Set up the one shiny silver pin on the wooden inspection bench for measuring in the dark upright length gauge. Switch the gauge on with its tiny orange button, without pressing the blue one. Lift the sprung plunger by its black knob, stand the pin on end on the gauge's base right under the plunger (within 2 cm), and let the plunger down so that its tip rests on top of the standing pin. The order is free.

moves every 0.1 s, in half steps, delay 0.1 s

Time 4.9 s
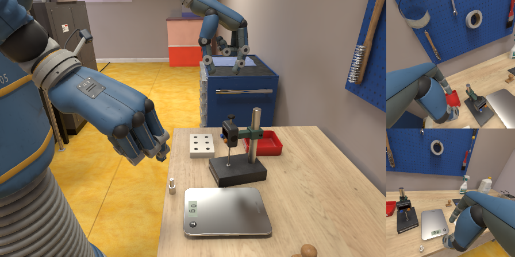C527 R470577372527593526580493441027t527536698i528607699m511570619r481565606e385433314 L521549446501598479400500495027t527464697i528393699m511430618r481436605e393430484

R486574550516524493500t501514498i501489498m500500495r500500495 L507520441489498498500t501487498i501510498m500500496r500499496
R487572548516524493500t499500500i499503500m500500501r500500501 L507522441489500498500t500499500i499500500m500500501r500500501
R490572548515522495500t500496501m500500503 L504524446491500499500t499504501i499493501m500500503
R496568546514520497500t499493501 L505526449491498499500
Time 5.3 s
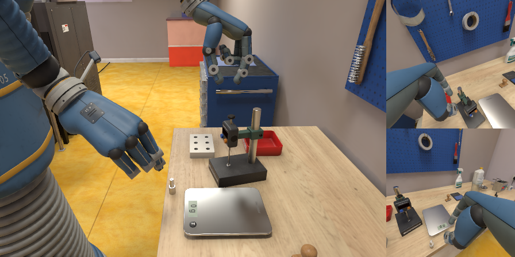C527 R469592382537588530568496427021t526542698i528608699m511570619r481565606e408451324 L523554433501596473400500494020t527458697i528394699m511430618r481436605e397435478

R500566542511516497500r500500501 L502528457494498499500
R504562537509512496500 L501530463494498499500
R507556532507508497500 L500530472
R510548527 L498528480497500498500
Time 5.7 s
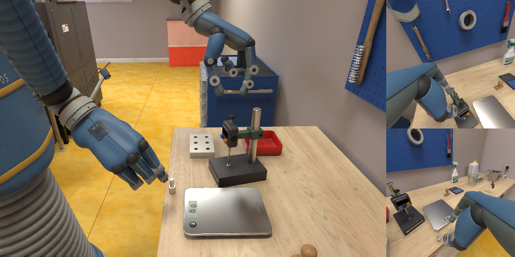C527 R470603388542585531561499421025t526539698i527610700m511570620r481565607e418461331 L524559425501595470400499493025t526461698i528390700m511430620r481436606e399438475

R512534519503502499500 L497520489
R509522512 L498514496
hold
L497500501
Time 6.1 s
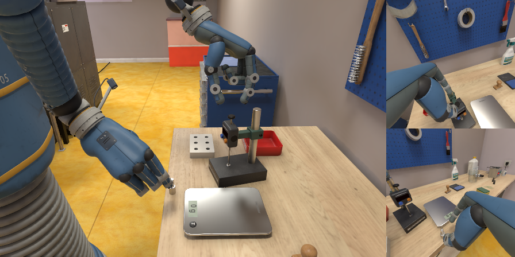C527 R472610391543585532559500420025t526539698i527610700m511570620r481565607e423470336 L525564423502595469400500493025t526461698i528390700m511430620r481436606e401441473

hold
L496496502
hold
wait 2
R498496503 L495494504
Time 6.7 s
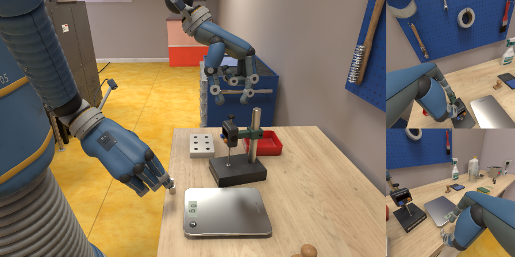C527 R472610391543585532560500420025t526539698i527610700m511570620r481565607e423470335 L525564423502595469400500493025t526461698i528390700m511430620r481436606e401441473

R495494504 L494492506
hold
hold
hold
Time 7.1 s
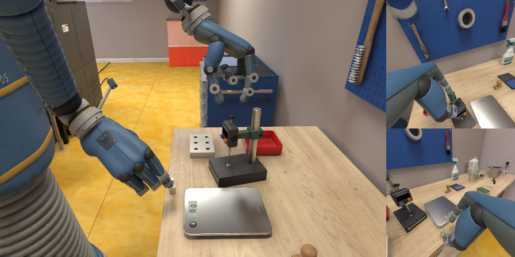C527 R472610391543585532560500420025t526539698i527610700m511570620r481565607e423469336 L524563423502595469400500493025t526461698i528390700m511430620r481436606e401441474

hold
R505510508t500505500i500496500 L498508499t500494500i500504500
R512522512 L497518493
R516532516t500505500i500496500 L496530491i500505500
R518536517t500501500i500499500 L499534490i500502500m500500499
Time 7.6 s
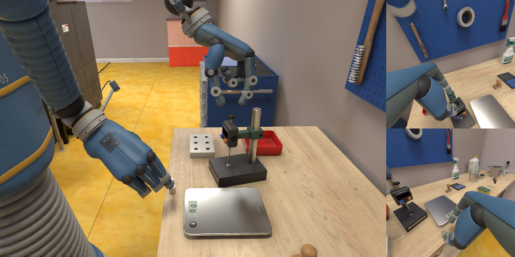C527 R474613393543585532560500420019t526543698i528607700m511570620r481565607e424471337 L524566422502595469400500493018t526456698i528393700m511430620r481436606e402442473

R517536519t500504499i500496499m500500498r500500498 L496536491t501494499i501506499m500500496r500499497
R518536517t500503500i501496500m499500500r500499500 L496534491t500499500i500501500m499500500r500500501
R514528515m500500501 L497526493t500496499i500505499m500500499r500500499
R510520511t500502501i500498501r500500501 L496518495t499498501i500503501m500500502r500500502
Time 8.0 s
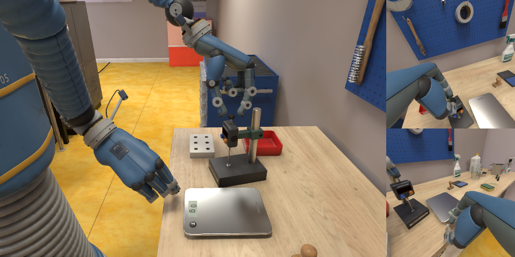C527 R478621396543585532560500420014t527547698i529604700m510570619r481564606e428479342 L524573420502595469400500494013t527452697i528397700m511430618r481435606e404447471

R503510507t500503500i500496500 L497508498r500500501
Rt500504500i500495500 Lt500498501i501503501
Rt500504500i501495500 Lt500495500i501506500
R496496502t499504500i500495500 Lt500494500i501506500
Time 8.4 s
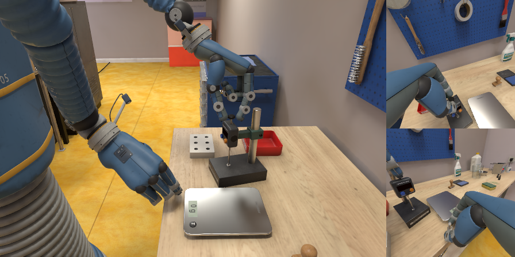C527 R479623397543585532560500420008t527551698i529599700m511570620r481564607e429481343 L524575419502595469400500493007t526449698i529402701m511430619r481435607e405447470

Rt499504500i500495500 Lt500499500i500506500
Rt499504500i500495500 Lt500496499i500504499
Rt500501499i500498499m500500499 Lt501491497i501508497m500500497r500500496
Rt501506498i501493498m500500496r500500497 Lt501485496i502512496m500501495r500500495
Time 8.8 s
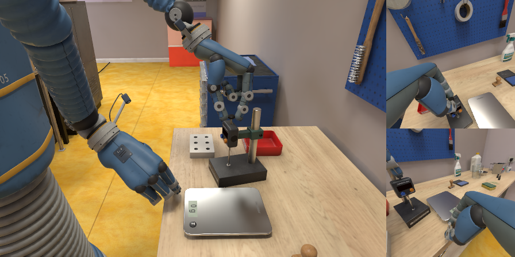C527 R479623397543585532560500420004t526553698i529595701m511570620r481565607e429481343 L524575419502595469400500493004t526448699i529405700m511430619r481435606e405448470

Rt502511496i502489496m500499495r500500495 Li502513496m500501495r500500495
R499494502t502512497i502488497m500499495 L498494503t501486496m500500495r500500495
R499476502t501512497i502488496m500500495r500500495e495490492 L498480503m500500495r500500495
R499456502m500500495r500500495e488472486 L498466503i502512496m500500495r500499495
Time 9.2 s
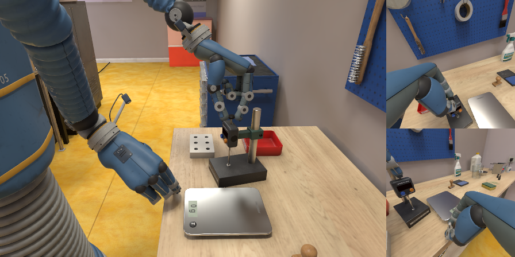C527 R479622397543585532560500420002t526554697i530594700m511569614r481565601e428480342 L524574419502595469400500493003t526447698i529406700m511430612r482435599e405447470

R502432504499498502500m500500495e479452481 L498452503m500500495r500499496
R511424504499496502500t502512497m500500495r500501496 L498450503m500500495r500499496
R543434507500486500500m500500495r500501496 L498452503m500500495r500499496
R575456510500476500500m500500495r500501496 L498454503m500500495
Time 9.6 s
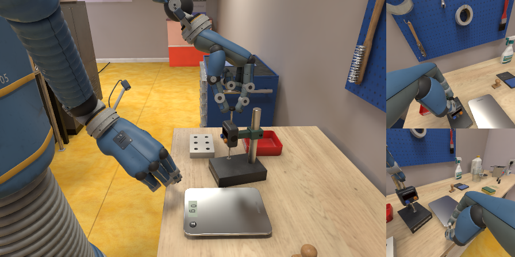C527 R481610397541585533562500422002t526554697i530594700m511570607r481565595e424470338 L524566419502595469400500493003t527447698i529405700m511430606r481434593e402443470

R603478510500468500500m500500495r500501496 L498458503m500499496r500498497
R612492511500464500500 L498462503
R614496512498464499500m500502498r500502498 L498472503m500498499r500498499
R608498518499466497500 L498482503499500502500
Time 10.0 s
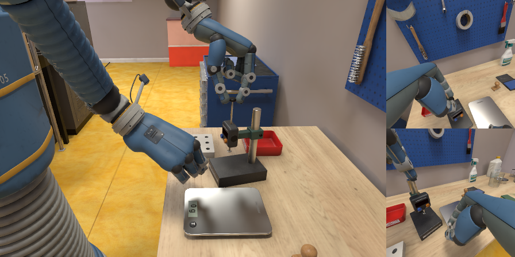C527 R501609400532586541578501437002t526554697i530594700m511570602r481567591e422468333 L524560419502595469400500493004t527447698i529406700m511429602r481432590e399441470

R592502529499474497500t503512497m500502499r500502499
R573508538500484496500
R547510542500492496500
R526508534
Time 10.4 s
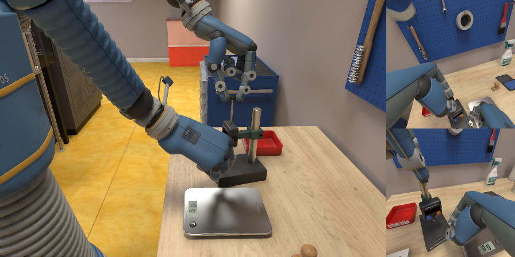C527 R515610405526586545586502448003t526554697i530594700m511572601r481569590e423470335 L524560419502595469400499493004t526447698i529406700m511428601r481431590e399441470

R511502521
R502500508
hold
R496498502
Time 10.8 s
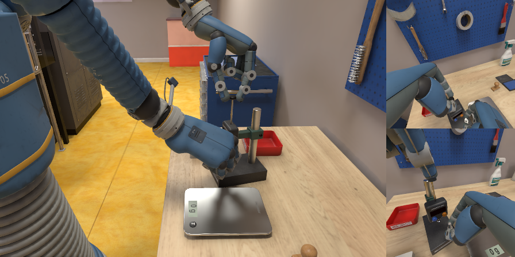C527 R518611408527585545586500449003t526554697i530594700m511572601r481569590e425473339 L524560419502595469400499493004t526447698i529405700m511428601r481431590e399440470

hold
R499496506
R505498515
R512498526501502498500
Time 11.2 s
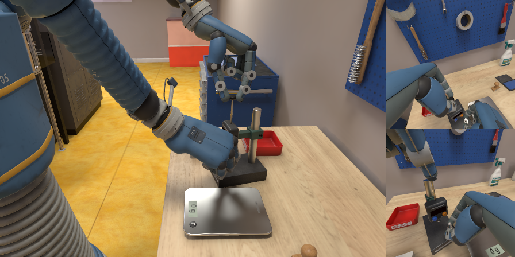C527 R518611409527585545586500449003t526554697i530594700m511572601r481569590e426473339 L524560419502595469400499493004t526447698i529405700m511428601r481431590e399440471

R516498533
R515498534
R513496529
R511498525e511520525
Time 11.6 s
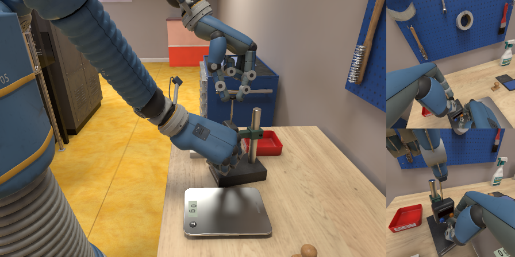C527 R522612415527585545585500448003t526554697i530594700m511572601r481569590e427475345 L524560419502595469400499493004t526447698i529406700m511428601r481431590e399440470

R507500516
R504504509
R499502506 L498498503
L498504503501500498500
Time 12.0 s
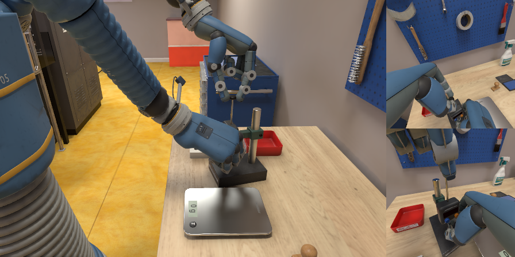C527 R523613417528585545585500448003t526554697i530594700m511572601r481569590e428476347 L524560419502595469400499493004t526447698i529406700m511428601r481431590e399441470

L498508503
L498508503
hold
hold
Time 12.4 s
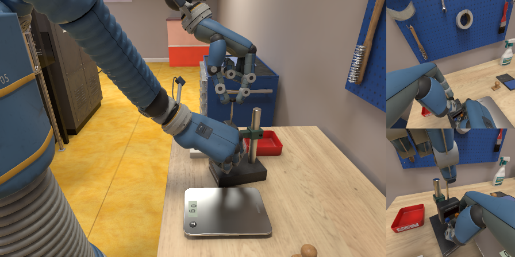C527 R523613417528585545585500448003t526554697i530594700m511572601r481569590e428477347 L524562419502595469400500493005t526447698i529406700m511428601r481431590e400441470

hold
Rt502506499i501495499 Lt501493498i501506498
Rt501500500i500499500 Lt500501500i500501500
Rt500499500i500501500 Lt500501500i500499500
Rt500497500i500502500 Lt500502500i500497500
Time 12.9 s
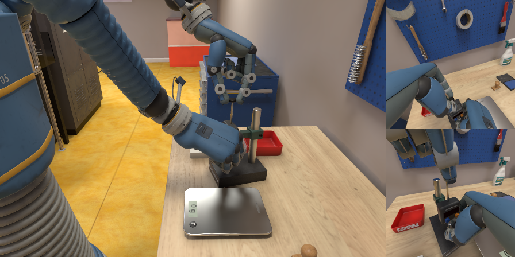C527 R523613417528585545585500448005t527553698i529596700m511572601r481569590e428477347 L525562419502595469400500493007t527450698i529405700m511428601r481431590e400441470

Rt500496500i500504500 Lt500503500i500496500
Rt500492500i499509500m500500503r500498504 Lt500507500i499491500m500500503r500502504
Rt500492500i498509500m500501507r500497509 Lt500507500i498492500m500499507r500503509
Rm500499507r500496510 Lt500504500i499494500m500500508r500504510
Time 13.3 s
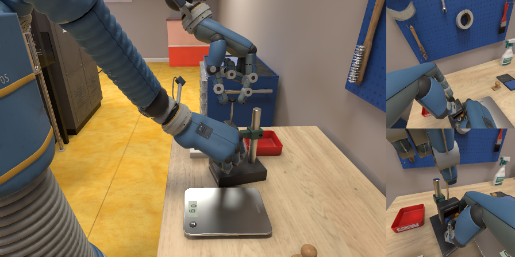C527 R523613417528585545585500448017t526545698i529604700m511572605r481567595e428477347 L525562419502595469400500493018t526456698i529397700m511428605r482433595e400441470

Ri499503500m499498512r500499509 Lm500505509r500501509
Rr500499507 Lt500499500i500499500m499502510r500501507
R492496493m499501505r500500505 L496488502r500500505
R483494478m500500504 L496468502m500498505
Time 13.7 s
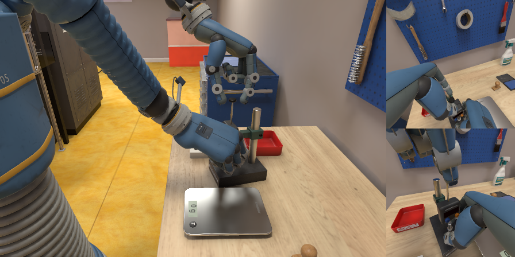C527 R523613417528585545585500448020t526543698i528607700m510570616r481565605e428477346 L525562419502595470400500493018t526457698i528394700m511431617r482435605e400441470

R473486459500498500500m500500503 L496444507m500499503
R464478444m500500503 L492426514m500500502
R466456447m500500502 L488418532t500508500i499493500
R477428465 L482422557t500514500i498487500
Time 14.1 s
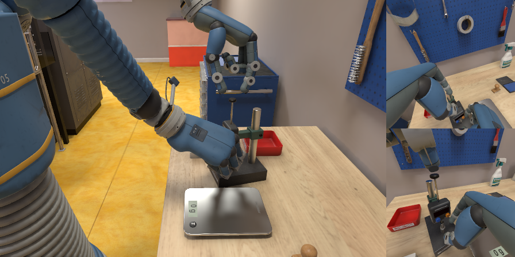C527 R518609408528584546586500448020t526543698i528607700m511570619r481565606e424472337 L524550421503595470400501493020t526458698i528392700m511430619r482435606e395436472

R492408486 L479430574
R503408499 L481442579
R513430505 L483454567
R524460507 L489468547
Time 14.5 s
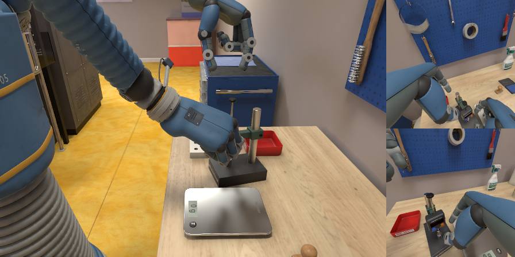C527 R517595406528584546586500448020t526543698i528607700m511570619r481565606e419462335 L521540433503595469400501493038t526470698i527381700m511430619r482435606e391429480

R526486506 L492480525
R522494506e513514522
R516496505498500499500e512516514 L495496504
R509494505e511514513
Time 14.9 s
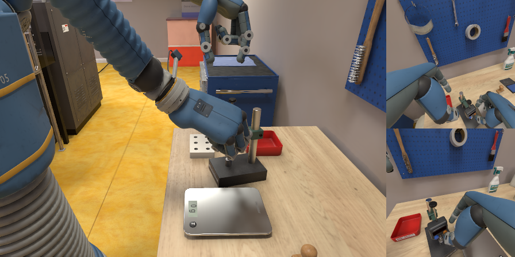C527 R522593407527585546586501449020t526543698i528607700m511570619r481565606e418459339 L520537438502595469400500493039t526470698i527381700m511430619r482435606e389426485

R506494506e511514513
Re511514513 L495496504
R501496503
hold
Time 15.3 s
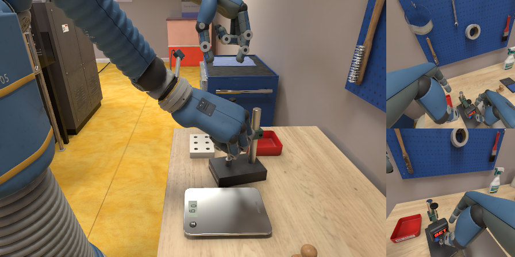C527 R523592407527585545586500449020t525542698i528607700m511570619r481565606e419459340 L520537438502595469400500493039t526470698i527381700m511430619r482435606e389426485

hold
hold
R476496497t502502501
R454492487t502497501i499504500
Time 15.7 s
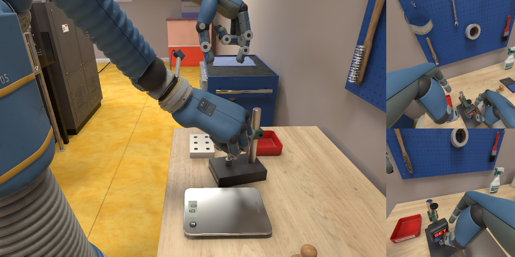C527 R523592407527585545586500449020t526542698i528607700m511570619r481565606e419459339 L520537438502595469400500493039t526470698i527381700m511430619r482435606e389426485

R434478470t502491500i499508499
R426462452t500491500
R434450440i499505500
R446446438
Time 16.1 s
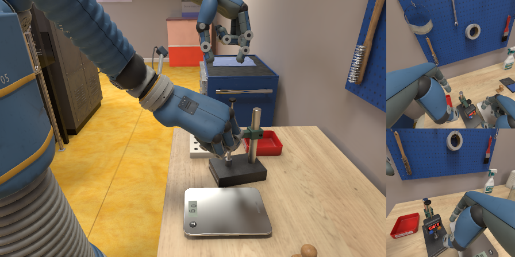C527 R511586399529585545586499448033t527534698i527615699m511570620r481565606e412453329 L520537438502595469400500493039t526470698i527381700m511430619r482435606e389426485

R463454448
R478466463
R487482483
R494492494
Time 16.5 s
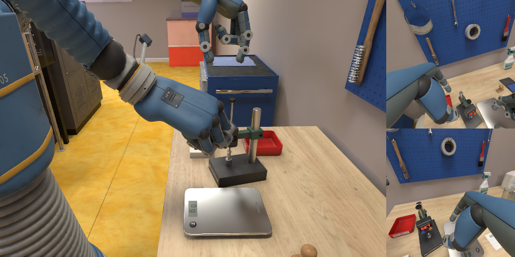C527 R506580391528585546586499449034t527533699i527616700m511570620r481565606e404447322 L520537438502595470400500493039t526470698i527381700m511430619r482435606e389426485

hold
hold
hold
hold
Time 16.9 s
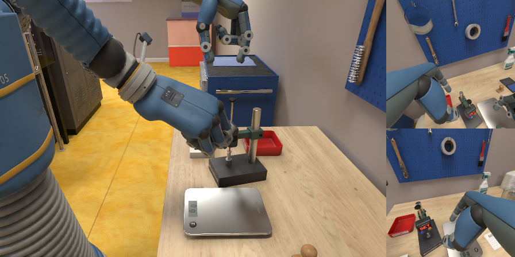C527 R506580391527585545586500449034t527533699i527616700m511570620r481565606e404446322 L520537438502595469400500493039t526470698i527381700m511430619r482435606e389426485

hold
hold
hold
hold
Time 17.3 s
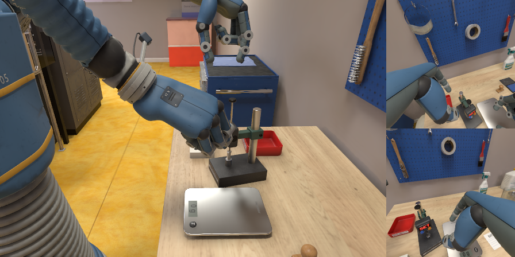C527 R506580391527585545586500449034t527533699i527616700m511570620r481565606e404446322 L520537438502595470400500493039t526470698i527381700m511430619r482435606e389426485

R496496502
hold
hold
hold
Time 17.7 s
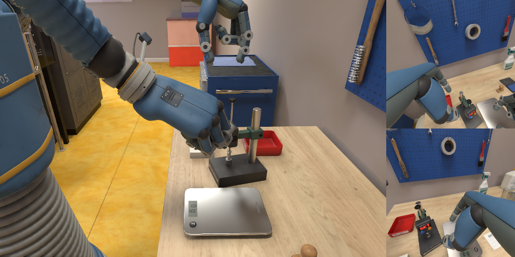C527 R505580391527585545586500449034t527533699i527616700m511570620r481565606e404446322 L520537438502595469400500493039t526470698i527381700m511430619r482435606e389426485

done
